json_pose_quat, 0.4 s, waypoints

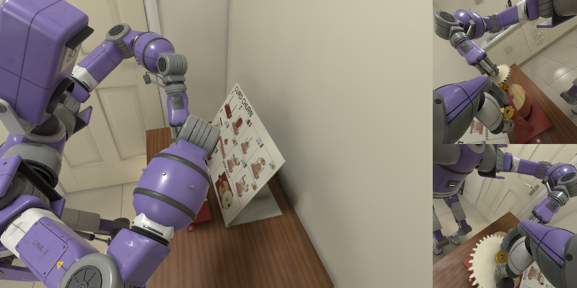R 437 -124 217, 2 -6 -100, -25 96 -7, 33, tips 15 23 124, 24 70 125, 6 71 126, -10 40 65. L 437 50 204, -1 1 -100, -2 100 1, 33, tips 15 -22 125, 24 -71 125, 6 -71 126, -10 -40 65. Base. Camera 430 -579 740, 15 72 -68, 98 -21 0
{"right": {"position": [0.437, -0.124, 0.217], "rotation": [0.007, -0.129, 0.991, -0.034], "gripper": 0.033, "thumb": [0.015, 0.023, 0.124], "index": [0.024, 0.070, 0.125], "middle": [0.006, 0.071, 0.126], "ring": [-0.010, 0.040, 0.065]}, "left": {"position": [0.437, 0.050, 0.204], "rotation": [0.004, 0.010, -1.000, -0.007], "gripper": 0.033, "thumb": [0.015, -0.022, 0.125], "index": [0.024, -0.071, 0.125], "middle": [0.006, -0.071, 0.126], "ring": [-0.010, -0.040, 0.065]}, "base": [0.000, 0.000, 0.000]}

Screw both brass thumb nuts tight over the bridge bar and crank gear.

{"right": {"position": [0.436, -0.124, 0.216], "rotation": [0.017, -0.473, 0.880, -0.032], "index": [0.025, 0.070, 0.125], "ring": [-0.010, 0.040, 0.066]}, "left": {"position": [0.436, 0.050, 0.205], "rotation": [0.003, 0.362, -0.932, -0.001], "gripper": 0.034, "thumb": [0.016, -0.022, 0.125], "index": [0.024, -0.070, 0.125]}}
